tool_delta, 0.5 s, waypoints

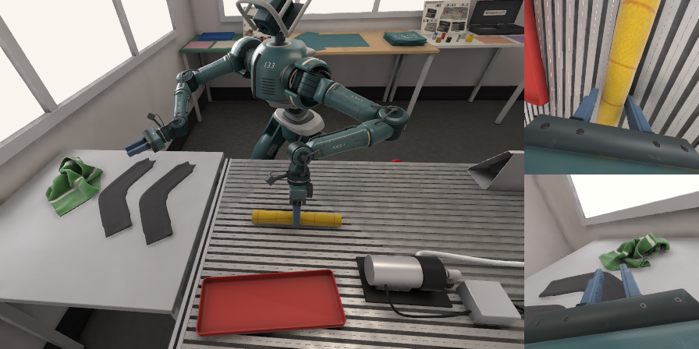R -526 539 765, -82 15 -55, -56 1 83, 30. L 84 619 492, -3 94 -33, 9 33 94, 48. Base. Camera 646, -2 66 75, 100 4 0

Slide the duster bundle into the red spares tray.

R500500500500500500500 L500500500499500501484 B500500500
